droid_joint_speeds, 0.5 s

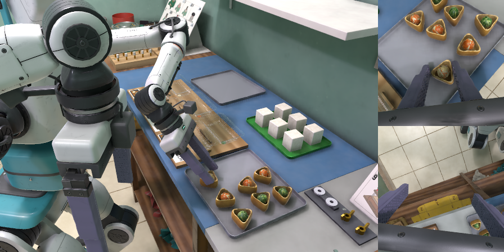R joints -5 120 31 106 -54 103 -150, 342 -376 262, 0 0 -100, 0 100 0, 128. L joints 98 10 -104 110 -125 78 98, 482 -42 42, 59 -10 -80, -17 -99 0, 45. Torso joints 258. Base. Camera 485 -688 616, -8 83 -55, 100 8 -1

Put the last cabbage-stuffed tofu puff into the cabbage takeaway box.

[0.00, 0.01, 0.00, 0.00, 0.00, 0.00, 0.00, 0.00, 0.20, 0.28, 0.13, 0.21, 0.22, -0.01, -0.21, 0.66, -0.001, 0.000, 0.000, 0.000]
